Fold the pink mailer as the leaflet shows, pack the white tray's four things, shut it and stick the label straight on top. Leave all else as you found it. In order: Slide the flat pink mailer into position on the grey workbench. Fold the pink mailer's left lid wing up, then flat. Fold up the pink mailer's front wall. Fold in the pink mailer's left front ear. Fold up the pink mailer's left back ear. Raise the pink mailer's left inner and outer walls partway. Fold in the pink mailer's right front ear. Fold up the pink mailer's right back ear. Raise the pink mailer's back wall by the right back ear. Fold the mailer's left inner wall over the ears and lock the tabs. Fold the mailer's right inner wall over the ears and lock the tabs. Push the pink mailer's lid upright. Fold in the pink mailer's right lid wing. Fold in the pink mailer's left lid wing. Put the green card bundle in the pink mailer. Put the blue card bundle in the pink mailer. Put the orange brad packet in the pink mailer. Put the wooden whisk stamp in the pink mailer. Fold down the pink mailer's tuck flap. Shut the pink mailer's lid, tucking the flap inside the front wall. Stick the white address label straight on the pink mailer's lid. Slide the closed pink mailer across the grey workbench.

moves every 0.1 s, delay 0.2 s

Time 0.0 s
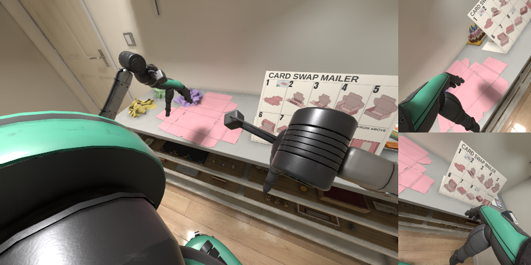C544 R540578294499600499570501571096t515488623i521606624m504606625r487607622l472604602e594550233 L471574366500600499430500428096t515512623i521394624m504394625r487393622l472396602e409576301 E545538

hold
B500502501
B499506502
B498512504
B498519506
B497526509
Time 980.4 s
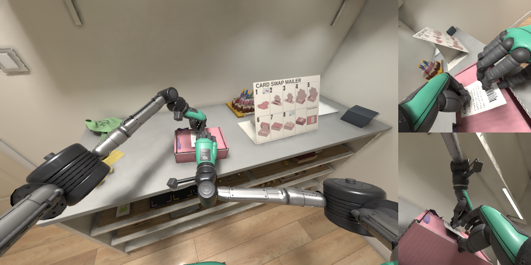C541 R502600346499557582499418557024t515526625i522565625m504565626r487566621l473568609e587579282 L500602367504600502404504471000t514445619i522453624m504451624r487449621l472447609e437561288 E494533

R502498487t500501500
R503495487t500502500e505498499
R505489489e507494500
R509480494
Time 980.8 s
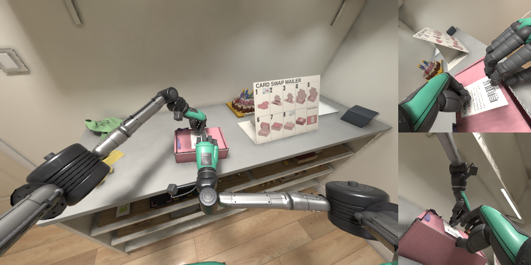C541 R503599340499557582499418557024t515527625i522565625m504565626r487566621l473568609e589579280 L500602367504600502404504471000t514445619i522453624m504451624r487449621l472447609e437561288 E494533

R518477500
R530481505
R540485509
R547486512
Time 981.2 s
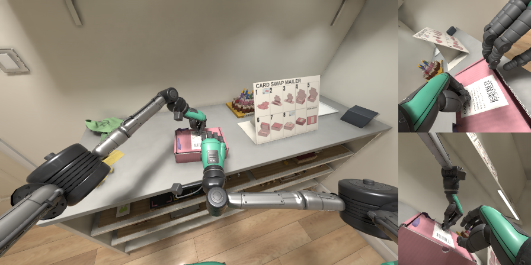C541 R510591340499557582499418557023t515528625i522565625m504565626r487566621l473568609e596574279 L500602367504600502404505471000t514445619i522453624m504451624r487449621l472447609e437561288 E494533

R547487513e538468479
R543489512
R536492509
R527494507
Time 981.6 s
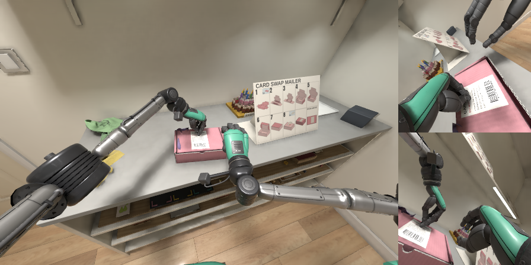C541 R529585345499557582499418557023t515528625i522565625m504565626r487566621l473568609e612562270 L500602367504600502404504471000t514445619i522453624m504451624r487449621l472447609e437561288 E494533

R517495505
R508498503 L499506500
hold
hold
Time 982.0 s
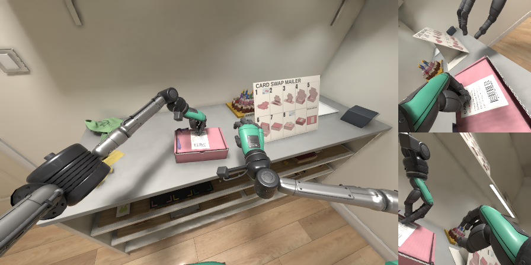C541 R537583347499557582499418557023t515528625i522565625m504565626r487566621l473568609e617557265 L500602367504600502404504471000t514445619i522453624m504451624r487449621l472447609e437561288 E494533

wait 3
R500501502
R500502502
hold
hold
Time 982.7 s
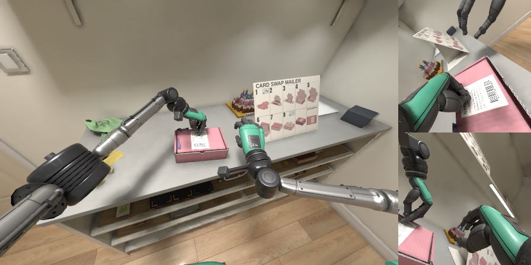C541 R537584347499557582499418557023t515528625i522565625m504565626r487566621l473568609e617557265 L500602367504600502404504471000t514445619i522453624m504451624r487449621l472447609e437561288 E494533

hold
L497503500499500501500
L497501500498499501500
L502500500t506476484
L508500500
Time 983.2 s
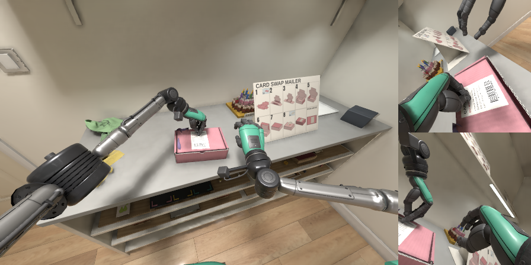C541 R537584347499557582499418557023t515528625i522565625m504565626r487566621l473568609e617557265 L500602367503600501404504471000t514445619i522453624m504451624r487449621l472447609e437561288 E494533

L512500500
L512502500
L509506500
L503510500
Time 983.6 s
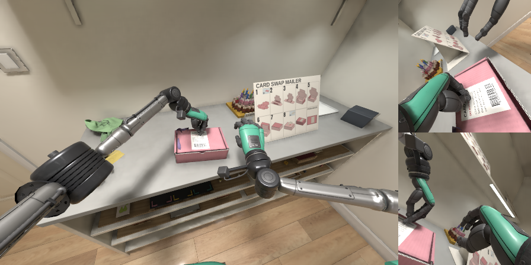C541 R537584347499557582499418557023t515528625i522565625m504565626r487566621l473568609e617557265 L503602367503600500405503470000t514445619i522453624m504451624r487449621l472447609e440560289 E494533

L500511500
L500510500
R500501502 L500506500499500501500m501509495
L498501500i497518490
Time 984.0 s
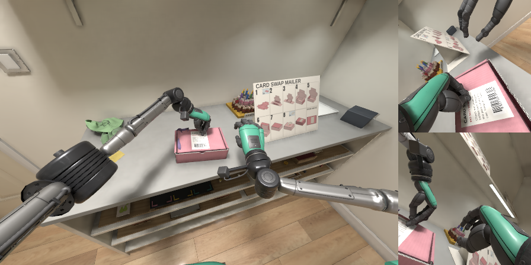C541 R537584347499557582499418557023t515528625i522565625m504565626r487566621l473568609e617557266 L505603368504600501405504470000t514445619i522453624m504452624r487449621l472447609e441560289 E494533

L489500499
L479499497e480502498
L472500496
L473502496
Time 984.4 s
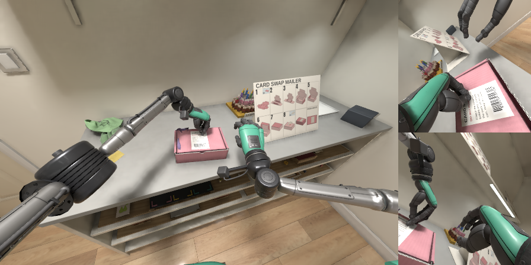C541 R537584347499558582499418558023t515528625i522565625m504565626r487566621l473568609e616557265 L502602366503600500405503470000t516445619i522452624m506451624r487449621l472447609e437561288 E494533

L484506498
L494510499
L498511500
L498510500
